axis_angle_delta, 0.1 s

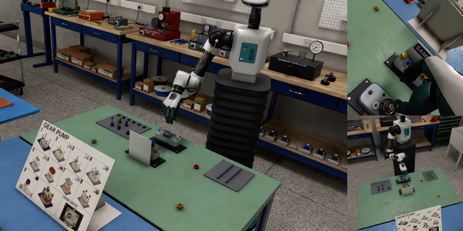R 421 -316 159, 3 0 -100, 98 -17 3, 35, tips 15 22 124, 24 72 125, 6 72 125, -10 40 66, -21 39 59. Base. Camera 1917 15 905, -88 -19 -43, -25 96 9

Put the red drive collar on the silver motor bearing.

position: 4.7 5.6 0.4; rotation: 0.02 0.03 1.00 13.5; thumb: 0.0 0.0 0.0; middle: 0.0 0.0 0.0; ring: 0.0 0.0 0.0; little: 0.0 0.0 0.0
base: 0.0 0.0 0.0
